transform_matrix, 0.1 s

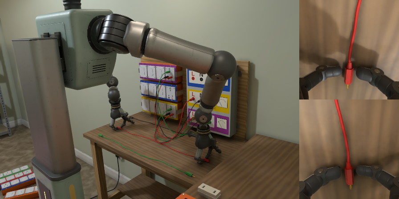R 452 -320 2, 8 1 -100, 100 1 8, 21, tips 0 -21 129, 23 102 129, 0 19 131, -23 99 133. L 451 320 3, 8 1 -100, -100 -1 -8, 21, tips 0 20 129, 23 -101 131, 0 -19 131, -23 -102 129. Base. Camera -456 -908 626, 67 69 -28, 70 -71 -6
right matrix: -0.007 0.997 0.076 0.452 1.000 0.006 0.013 -0.320 0.012 0.076 -0.997 0.002; gripper: 0.021; thumb: 0.000 -0.021 0.129; index: 0.023 0.102 0.129; middle: 0.000 0.019 0.131; ring: -0.023 0.099 0.133
left matrix: 0.007 -0.997 0.081 0.451 -1.000 -0.007 0.011 0.320 -0.010 -0.081 -0.997 0.003; gripper: 0.021; thumb: 0.000 0.020 0.129; index: 0.023 -0.101 0.131; middle: 0.000 -0.019 0.131; ring: -0.023 -0.102 0.129
base: 0.000 0.000 0.000

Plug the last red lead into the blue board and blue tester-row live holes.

right matrix: -0.007 0.997 0.077 0.452 1.000 0.006 0.012 -0.320 0.012 0.077 -0.997 0.002; gripper: 0.012; thumb: 0.000 -0.016 0.129; middle: 0.000 0.014 0.131; ring: -0.023 0.102 0.129
left matrix: 0.008 -0.997 0.081 0.451 -1.000 -0.007 0.011 0.320 -0.010 -0.081 -0.997 0.003; gripper: 0.012; thumb: 0.000 0.015 0.129; index: 0.023 -0.103 0.129; middle: 0.000 -0.014 0.131
